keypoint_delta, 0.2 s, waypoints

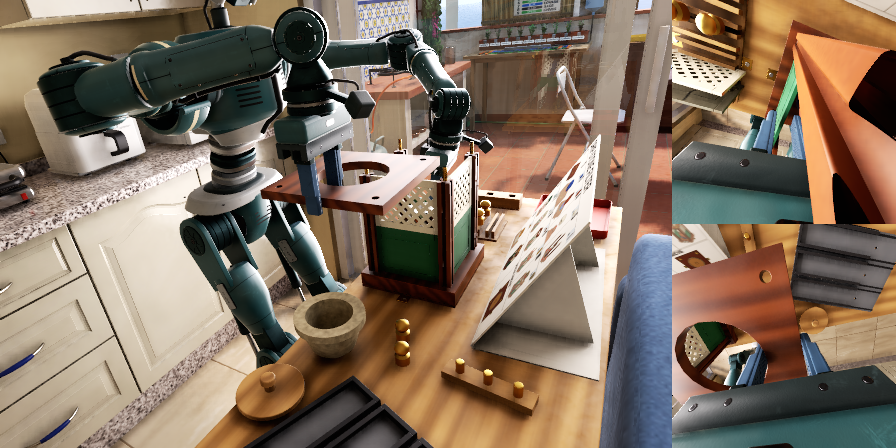R -43 222 554, 0 100 0, -53 0 -85, 44. L 177 387 906, -16 98 9, -45 0 -89, 22. Base. Camera 536, -5 43 90, 99 12 0

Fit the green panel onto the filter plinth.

R501499499493500495503500511 L502438507508499484486499491 B500500500
